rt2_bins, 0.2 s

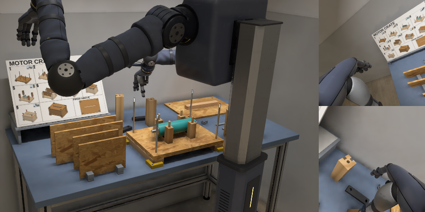R 608 -160 169, -1 -3 -100, 94 -34 0, 87, tips 15 -2 126, 23 99 126, 6 100 126, -10 40 66, -21 39 59. L 427 445 495, 0 0 -100, -100 0 0, 96, tips 15 12 123, 21 -106 124, 4 -106 125, -13 -107 122, -28 -104 102. Base. Camera -689 988 737, 66 -66 -35, -69 -72 4

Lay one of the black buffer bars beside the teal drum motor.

0 150 110 113 131 128 121 22 127 120 127 128 129 126 128 130 128 128 128 130 128 128 130 128 128 128 128 128 128 0 128 128 128 128 128 128 128 128 128 128 128 128 128 128 128 128 128 128
